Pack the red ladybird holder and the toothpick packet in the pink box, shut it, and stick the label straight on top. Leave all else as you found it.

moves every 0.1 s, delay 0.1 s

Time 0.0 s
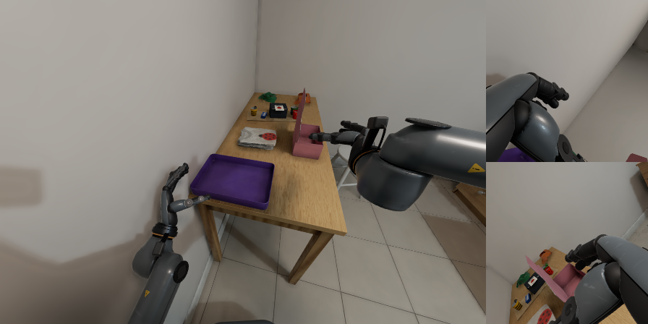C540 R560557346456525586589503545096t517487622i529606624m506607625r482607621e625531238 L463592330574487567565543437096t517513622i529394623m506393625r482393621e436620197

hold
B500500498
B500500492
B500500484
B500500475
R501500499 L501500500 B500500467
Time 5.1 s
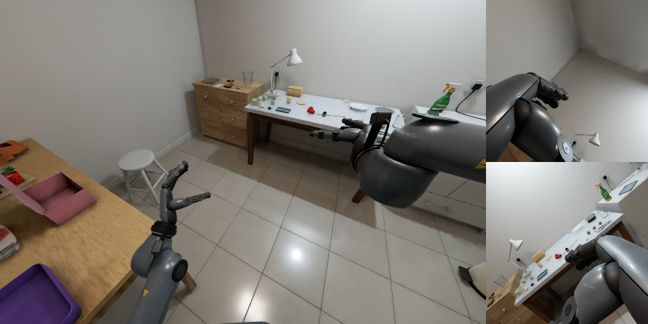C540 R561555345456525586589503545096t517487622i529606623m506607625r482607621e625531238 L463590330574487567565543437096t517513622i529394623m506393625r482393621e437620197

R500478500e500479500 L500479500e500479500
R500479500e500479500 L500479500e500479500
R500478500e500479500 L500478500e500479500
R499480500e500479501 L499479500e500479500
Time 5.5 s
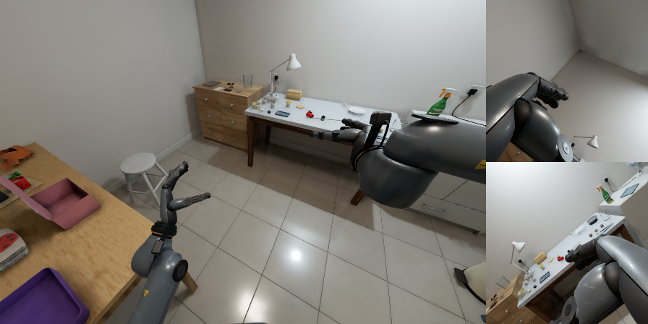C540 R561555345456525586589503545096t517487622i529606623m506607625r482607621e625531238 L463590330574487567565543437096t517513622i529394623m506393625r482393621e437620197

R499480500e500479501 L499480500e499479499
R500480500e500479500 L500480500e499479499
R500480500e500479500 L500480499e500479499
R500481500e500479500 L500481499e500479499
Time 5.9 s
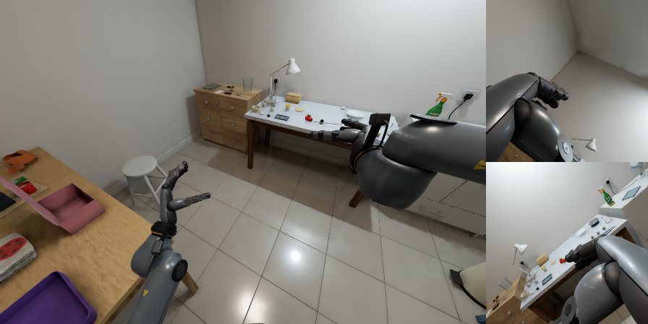C540 R560555345456525586589503545096t517487622i529606623m506607625r482607621e625531238 L463590330574487567565543437096t517513622i529394623m506393625r482393621e436620197

R500484500e500479501 L500485500e498479500
R500490500e500484501 L500490500e498484500
R500496500e500493500
L500499500
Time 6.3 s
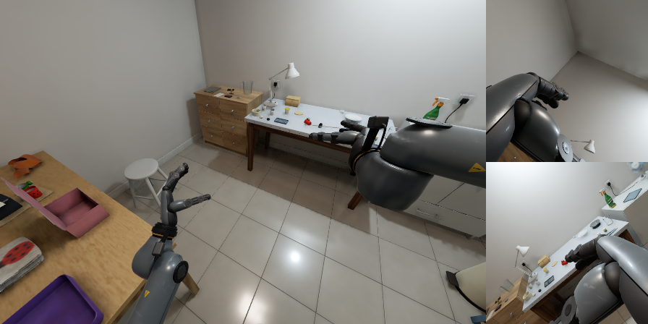C540 R560557346456525586589503545096t517487622i529606623m506607625r482607621e625531238 L463592330574487567565543437096t517513622i529394623m506393625r482393621e436620197

hold
hold
hold
L495484507502500511500t500498501i500502501m500503500r500503500
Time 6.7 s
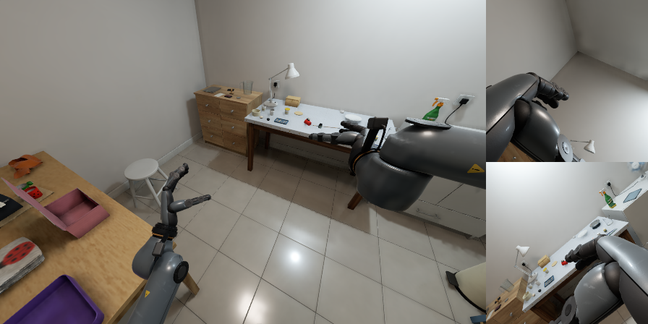C540 R560557345456525586589503545096t517487622i529606623m506607625r482607621e625531238 L463592330574487567565543437096t517513622i529394623m506393625r482393621e436620197

L490469515503500523500t500492502i499508501m500508500r501508500
L488461519503501530500t500489501i499511501m500512500r501512500
L487459521504501533500t500489501i499512500m500512500r501512500
L486456521505501534500t500488500i499511500m500512500r501512500
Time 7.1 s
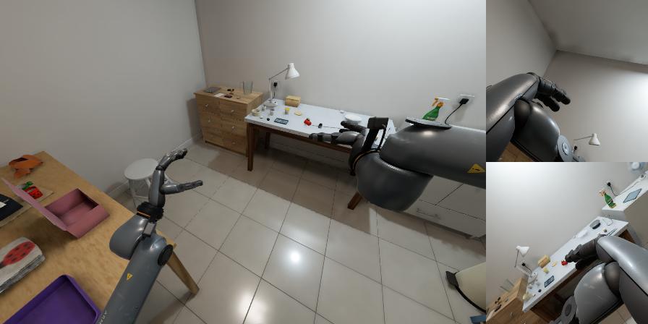C540 R560557345456525586589503545096t517487622i529606623m506607625r482607621e625531238 L459580337575511565544565438084t517504624i528404625m506403625r483403621e424621206

L487456521505500534500t500488500i499512500m500512500r501512500
L488456520504500534500t500488500i499512500m500512500r501512500
L489459519504500533500t500489500i499512500m500512500r501512500
L491464517504500528500t500489500i499512500m500512500r501512500
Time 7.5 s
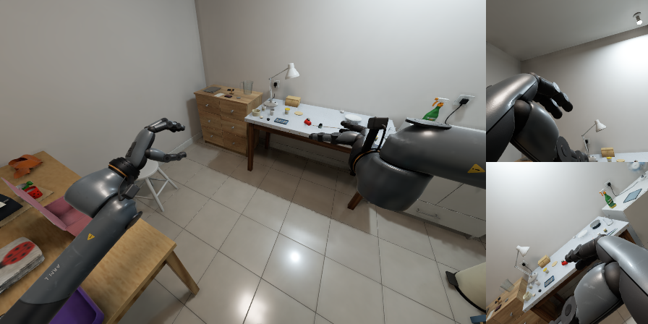C540 R561557345456525586589503545096t517487622i529606623m506607625r482607621e625531238 L453562346561543566505582442056t517490624i527419625m506417625r484418621e393605227

L493472513503500522500t500490500i499512500m500512500r501512500
L496485506502500512500t500491500i500505500m500507500r500505500
L499495501t500492500i500505500m500505500r500505500
L500500500t500498499i500503499r500503500
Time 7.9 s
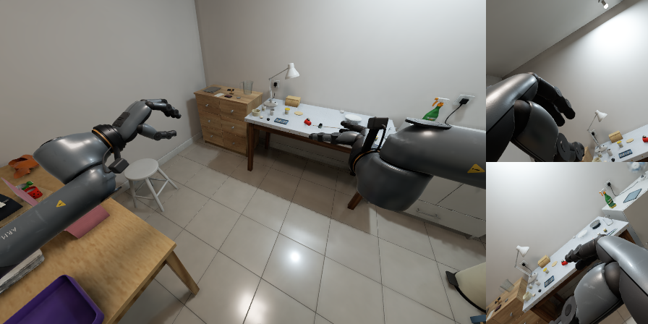C540 R560557345456525586589503545096t517487622i529606623m506607625r482607621e625531238 L450553351548555568483582445032t517478624i526430625m506430625r485429621e377580236

Lt501488497i499511498m500506499
Lt500498500i500501500m500502500
L500500500t500492498i500503499m500502499
Lt499504501i500496501m500499500 B502500499
